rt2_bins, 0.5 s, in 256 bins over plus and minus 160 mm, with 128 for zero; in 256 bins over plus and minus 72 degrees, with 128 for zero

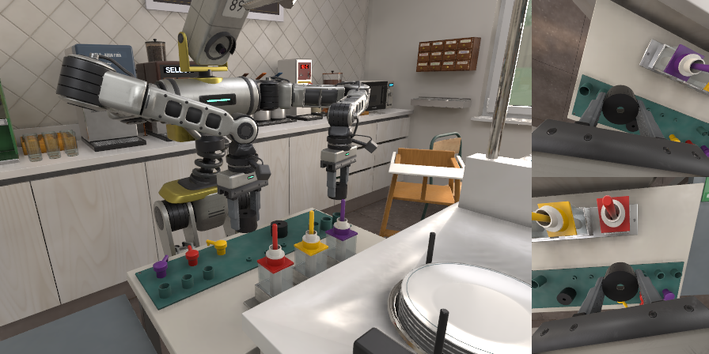R 392 -100 965, 0 1 -100, 18 -98 -1, 51. L 388 211 965, -1 0 -100, 18 -98 0, 52. Base. Camera 977 -457 1279, -78 56 -30, 59 81 -2

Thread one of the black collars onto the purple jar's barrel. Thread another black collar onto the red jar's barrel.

0 195 96 173 128 129 135 145 193 104 173 128 128 136 145 128 128 128
